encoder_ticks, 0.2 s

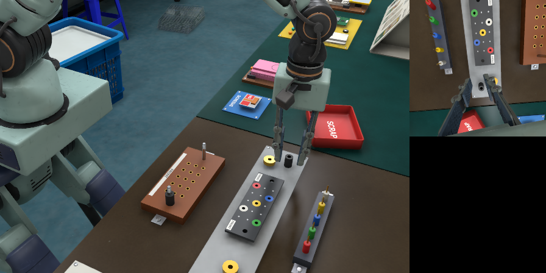R joints -15 37 10 93 -9 51 -73, 527 194 68, 0 -2 -100, -98 -20 0, 33. Torso joints 306. Camera 684 -484 613, -37 71 -60, 88 47 0
1878,2474,2157,3105,1951,2625,1212,33,306

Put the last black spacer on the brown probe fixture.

1880,2472,2157,3110,1951,2620,1212,33,306
